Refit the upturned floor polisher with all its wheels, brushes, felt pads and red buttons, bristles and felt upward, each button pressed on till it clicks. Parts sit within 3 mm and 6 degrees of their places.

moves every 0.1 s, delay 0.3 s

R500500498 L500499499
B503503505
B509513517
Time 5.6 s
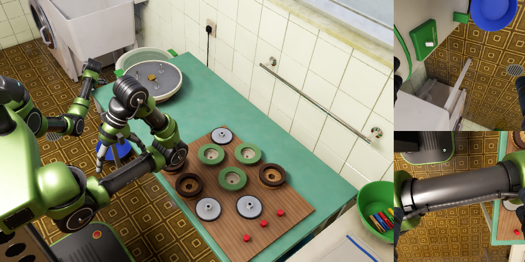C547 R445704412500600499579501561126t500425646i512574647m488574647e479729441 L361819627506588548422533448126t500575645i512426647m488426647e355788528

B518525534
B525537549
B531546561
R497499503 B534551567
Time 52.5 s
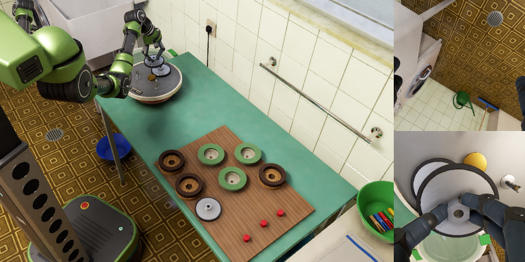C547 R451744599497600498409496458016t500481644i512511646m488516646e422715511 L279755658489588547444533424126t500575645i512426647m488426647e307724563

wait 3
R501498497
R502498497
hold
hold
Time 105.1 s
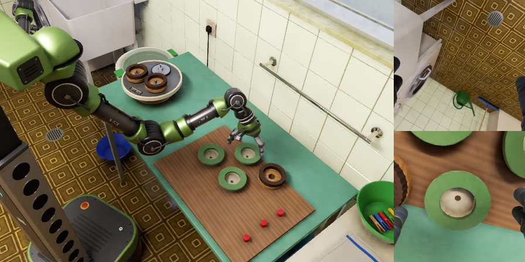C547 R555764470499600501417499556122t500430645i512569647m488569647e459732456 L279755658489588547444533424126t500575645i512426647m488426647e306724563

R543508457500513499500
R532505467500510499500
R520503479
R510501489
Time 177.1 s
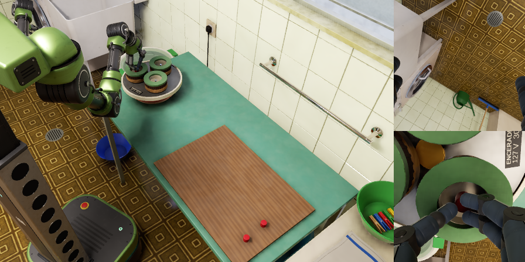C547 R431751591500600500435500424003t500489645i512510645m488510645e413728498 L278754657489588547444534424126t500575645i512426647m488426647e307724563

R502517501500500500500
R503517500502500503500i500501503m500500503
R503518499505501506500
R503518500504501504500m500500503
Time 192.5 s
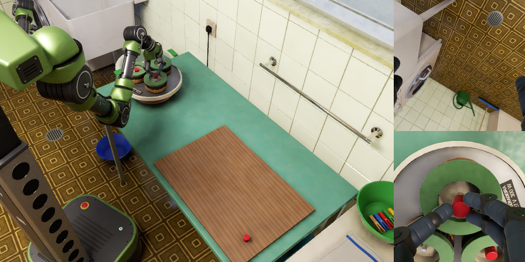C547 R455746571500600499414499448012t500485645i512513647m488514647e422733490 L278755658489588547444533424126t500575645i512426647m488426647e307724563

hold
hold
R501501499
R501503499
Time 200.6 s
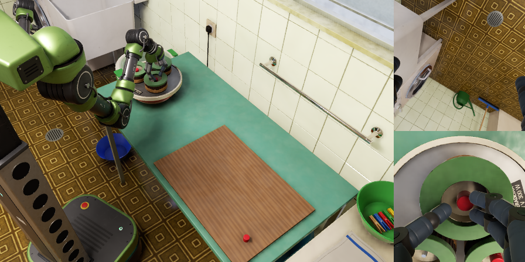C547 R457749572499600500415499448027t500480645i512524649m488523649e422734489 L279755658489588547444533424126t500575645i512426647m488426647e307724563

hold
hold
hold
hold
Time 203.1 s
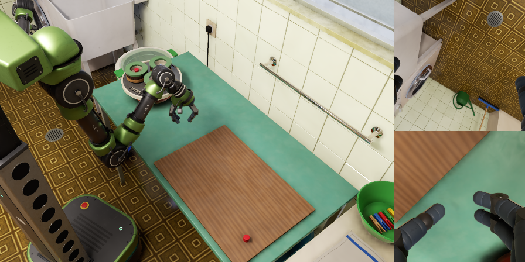C547 R491753499500600500400500507033t500475645i512524647m488524647e422747453 L279755658489588547444533424126t500575645i512426647m488426647e306724563

R533511429499517499500
R533510430499517499500
R533511430499517499500
R533510429499517500500
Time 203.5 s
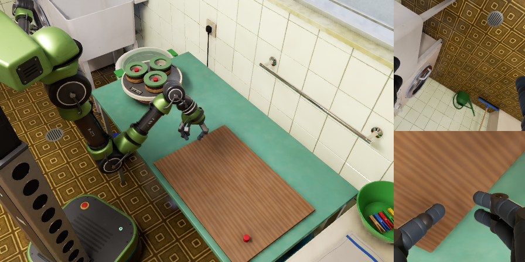C547 R501756478499600501403499524033t500475645i512524647m488524647e420747447 L279755658489588547444533424126t500575645i512426647m488426647e306724563

R533511429499517500500
R534510429499517500500
R533511429500517499500
R534511429500517499500
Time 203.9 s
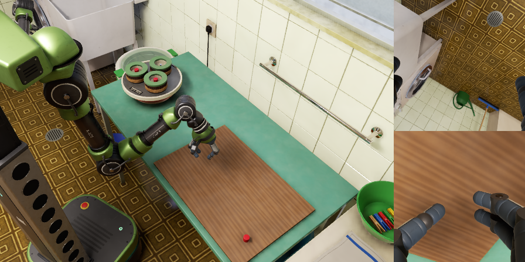C547 R511760456500600500409499541033t500475645i512524647m488524647e422747445 L279755658489588547444533424126t500575645i512426647m488426647e306724563

R533511429499517499500
R533510429499517500500
R533510429499517500500
R533510429499517500500
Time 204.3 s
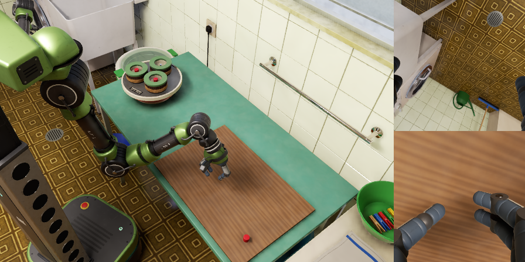C547 R521763435500600501418499557033t500475645i512524647m488524647e429746442 L279755658489588547444533424126t500575645i512426647m488426647e306724563

R533511429499517499500
R533511430499517499500
R532510430500517499500
R530509435500516499500
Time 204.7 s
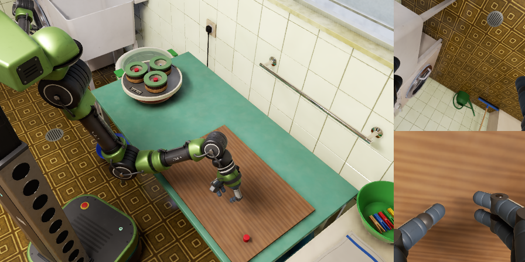C547 R530766417499600500428499569033t500475645i512524647m488524647e439743437 L279755658489588547444533424126t500575645i512426647m488426647e306724563

R527508441500515499500
R521506454499511500500
R515504466499508500500
R509502480
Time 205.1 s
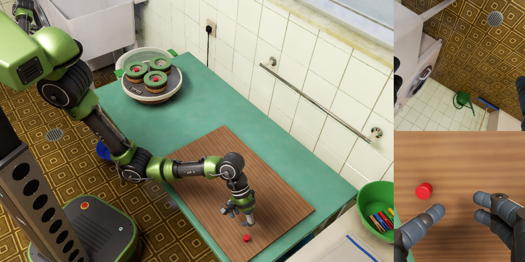C547 R541770393500600501443499582033t500475645i512524647m488524647e450738430 L279755658489588547444533424126t500575645i512426647m488426647e306724563

hold
hold
hold
hold
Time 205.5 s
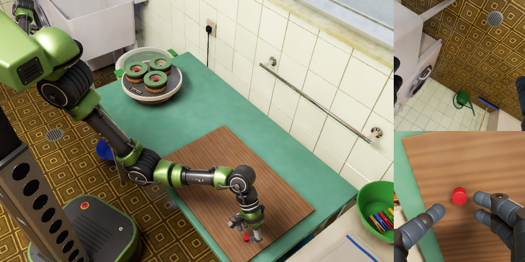C547 R546771383500600500450500587033t500475645i512524647m488524647e457733425 L279755658489588547444533424126t500575645i512426647m488426647e306724563

hold
hold
R499500500
R498500501
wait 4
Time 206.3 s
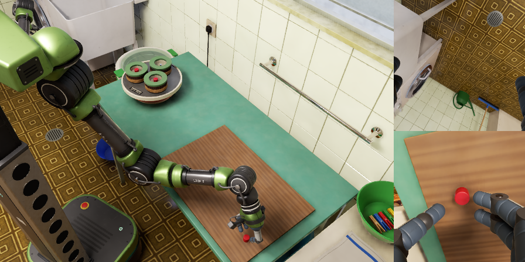C547 R546771383500600500450500587033t500475645i512524647m488524647e457733424 L279755658489588547444533424126t500575645i512426647m488426647e307724563

R500503499
R500508500500501500500t500503500i500497500m500497500
R500516500t500503499i500497499m500496499
R500521500t500503500i500498500m500497500
R500521500t500503499i500497499m500497499
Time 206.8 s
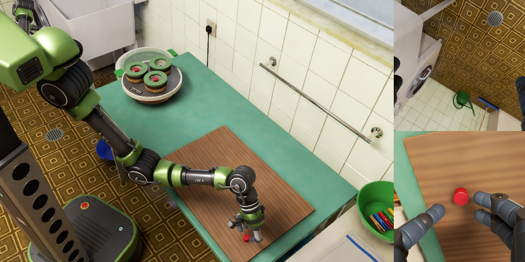C547 R546771383500600500450500587033t500475645i512524647m488524647e457733425 L279755658489588547444533424126t500575645i512426647m488426647e307724563

R500517500t500501500i500499500m500499500
hold
R499505500t500499501m500501500
hold
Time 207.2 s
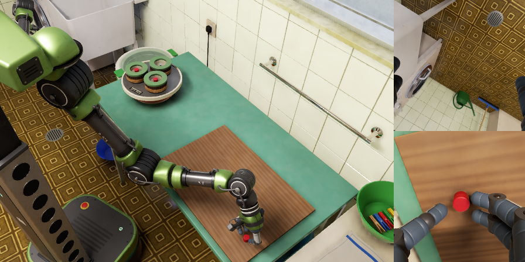C547 R546777383500600500451500587026t500478645i512521647m488521647e457734425 L279755658489588547444533424126t500575645i512426647m488426647e307724563

Rt500503500i500496500m500496500
Rt500505500
Rt500505500i500495500m500495500
Rt500505500i500495500m500495500
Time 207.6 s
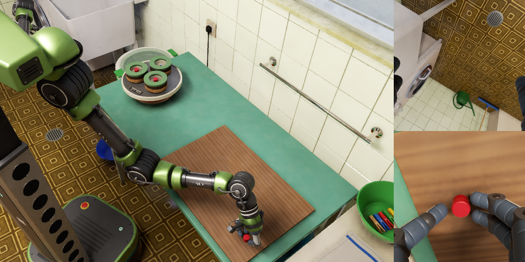C547 R546780383500600500451500587026t500478645i512521646m488521646e456734425 L279755658489588547444533424126t500575645i512426647m488426647e307724563

Rt500505500i500495500m500495500
Rt500505500i500495500m500495500
Rt500499500i500498500m500501500
Rt500503498i500498499m500497499
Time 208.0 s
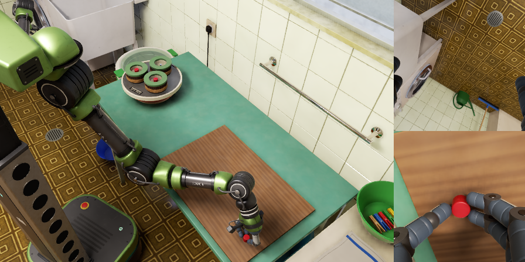C547 R546780383500600500451500587016t500483645i512516646m488516647e456734425 L279755658489588547444533424126t500575645i512426647m488426647e307724563

Rt500506497i500496498m500495498
R500496499t500506498i500498499m500496499
R500492499t500504499
R500483499
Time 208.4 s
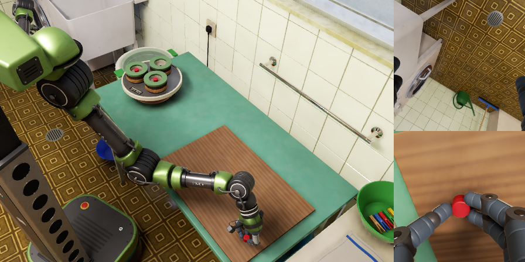C547 R546780383500600500451500587014t500483646i512514647m488515647e456734425 L279755658489588547444533424126t500575645i512426647m488426647e307724563

R499478499i500497499
R499477499
R499481500
hold
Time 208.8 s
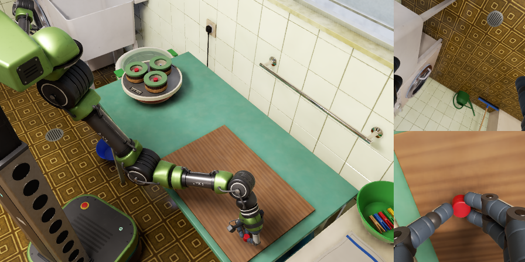C547 R546778383500600500451500587013t500485645i512514647m488515647e456734425 L279755658489588547444533424126t500575645i512426647m488426647e307724563

R499493500
R499497499t500504499m500496498
hold
hold
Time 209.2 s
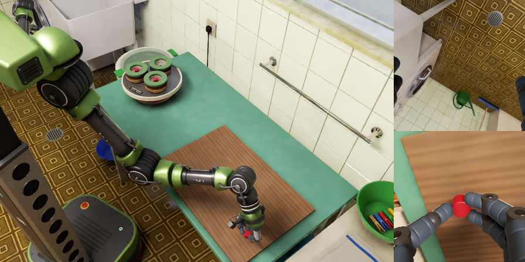C547 R546772383500600500451500587013t500485645i512514647m488515647e457733425 L279755658489588547444533424126t500575645i512426647m488426647e307724563

hold
Ri500496499
R498499503500499500500m500496499
R496498508500498500500t500505499
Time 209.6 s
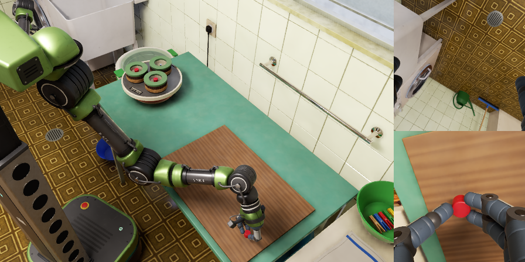C547 R546771383500600500451500587013t500484645i512514647m488515646e457733425 L279755658489588547444533424126t500575645i512426647m488426647e307724563

R492496519500495500500t500505498
R486494533500491500500
R480492547500488500500
R475490559501485500500i500496498m500495498
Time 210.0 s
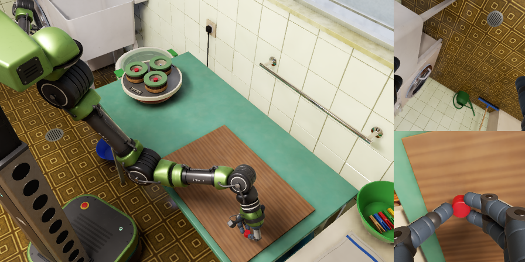C547 R546771384500600500450500587013t500484646i512514647m488515647e457733425 L279755658489588547444533424126t500575645i512426647m488426647e307724563

R472489567501483500500
R470488571501482500500
R469488572500482500500
R469488571500482500500
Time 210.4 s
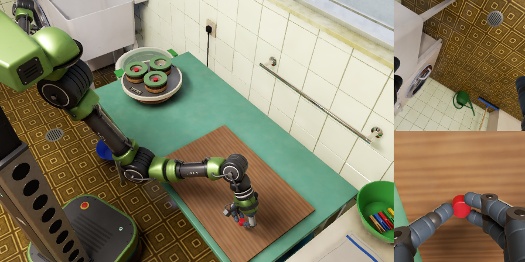C547 R541769396500600499442500581013t500485645i512514647m488515647e451738430 L279755658489588547444533424126t500575645i512426647m488426647e307724563

R470488571501482500500
R470488571501482500500
R470488572501482501500
R470488572501482501500
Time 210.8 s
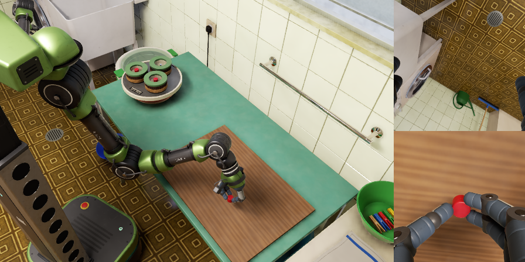C547 R532765418500600499427501569012t500485645i512513646m488514646e440743438 L279755658489588547444533424126t500575645i512426647m488426647e307724563

R470488572501482501500
R470489571501484500500
R470489571501486500500
R470489571501489500500
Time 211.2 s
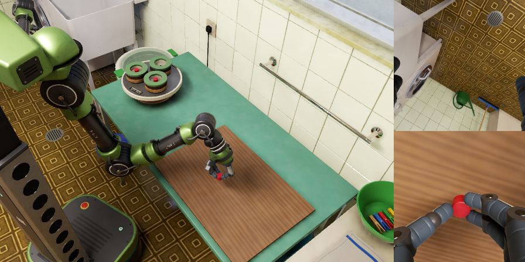C547 R523762440501600499416501554012t500485645i512513646m488514646e432745443 L279755658489588547444533424126t500575645i512426647m488426647e307724563

R471488571501491501500
R471488572501492501500
R471488572500492501500
R470488572501493500500
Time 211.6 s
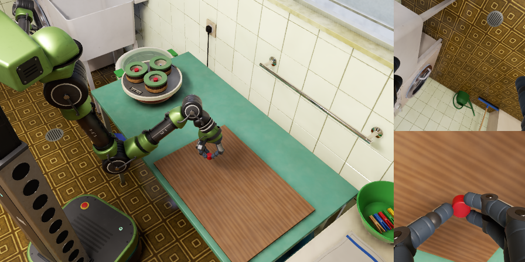C547 R515758462501600500408501540012t500485645i512513646m488514646e427746446 L279755658489588547444533424126t500575645i512426647m488426647e307724563

R470488571501493500500
R470488571501493500500
R470488571501492501500
R470488571501492501500
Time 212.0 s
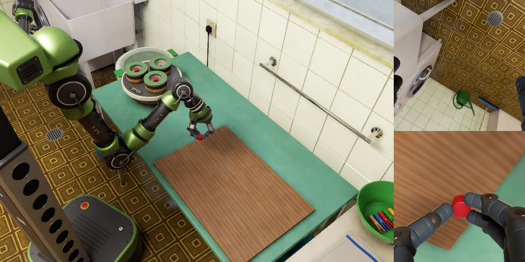C547 R506755484500600499405501532012t500485645i512513646m488514646e427746452 L279755658489588547444533424126t500575645i512426647m488426647e307724563

R471488571501492501500
R471488571500492500500
R471487571500494500500
R470487571
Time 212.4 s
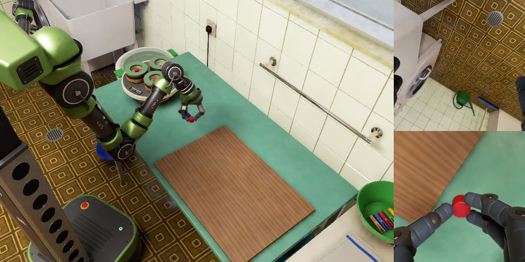C547 R497751506501600500403501524012t500485645i512513646m488514646e429744460 L279755658489588547444533424126t500575645i512426647m488426647e307724563

R470487571501499500500
R470488571
R470488571501501500500
R471488571501502501500
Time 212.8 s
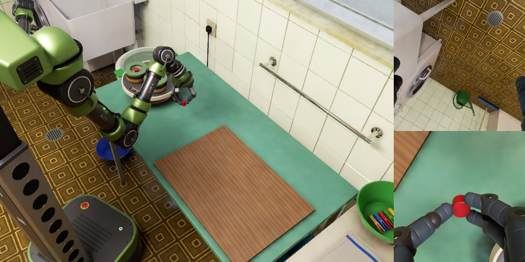C547 R488748528501600499402501517012t500485645i512513646m488514646e430740472 L279755658489588547444533424126t500575645i512426647m488426647e307724563

R471489571501503501500
R471490572
R470493572501503500500
R470495572501504500500
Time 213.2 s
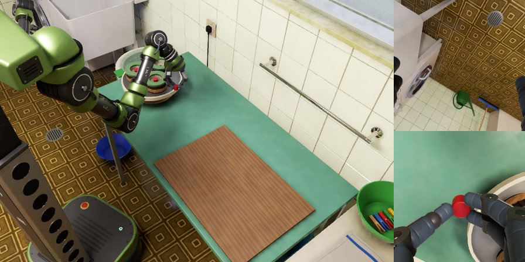C547 R479744550501600499402501518012t500485645i512513646m488514646e430733487 L279755658489588547444533424126t500575645i512426647m488426647e306724563

R470497571501505500500
R470497571501505500500
R472501567501505500500
R475506561501504500500
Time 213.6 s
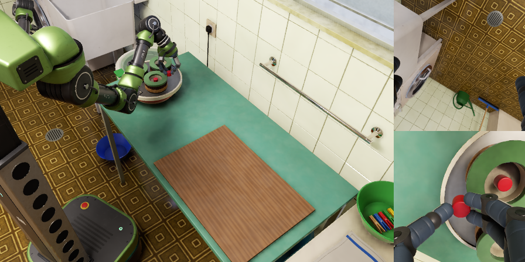C547 R471742573500600499402500521012t500485645i512513646m488514646e429723502 L279755658489588547444533424126t500575645i512426647m488426647e306724563

R481512546501503500500
R488516528
R494516512
hold
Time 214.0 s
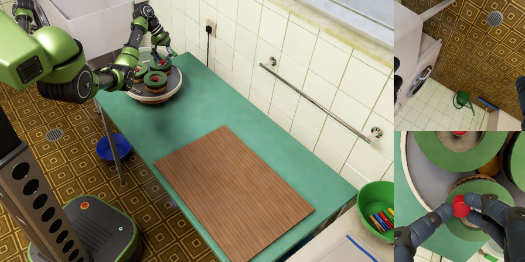C547 R462743595500600499404500527012t500485645i512513646m488514646e426706517 L279755658489588547444533424126t500575645i512426647m488426647e307724563

hold
hold
hold
hold
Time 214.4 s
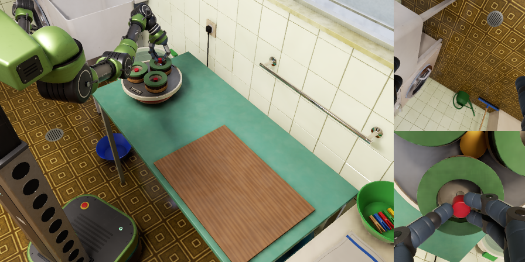C547 R459747602500600500404500528012t500485645i512513646m488514646e425699522 L279755658489588547444533424126t500575645i512426647m488426647e307724563

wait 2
R501499497
R501499496
R502499496
hold
